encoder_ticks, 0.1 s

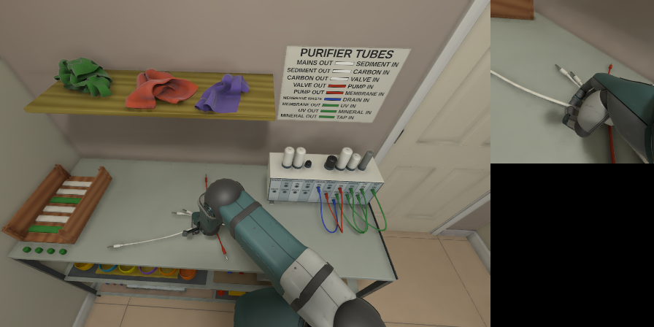R joints -43 81 84 -24 35, 473 436 817, -15 33 -93, 96 28 -6, 0, tips 18 37 106, 19 52 108, 7 45 62. Torso joints 844. Base. Head 2 48. Camera 19 176 1794, 67 2 -74, 4 -100 0
1553,2967,3008,1774,2447,0,18,37,106,19,52,108,7,45,62,844,0,0,2048,2071,2595

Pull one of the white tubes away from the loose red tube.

1536,2995,2946,1830,2464,0,19,48,101,21,41,102,7,45,62,844,0,0,2048,2071,2595
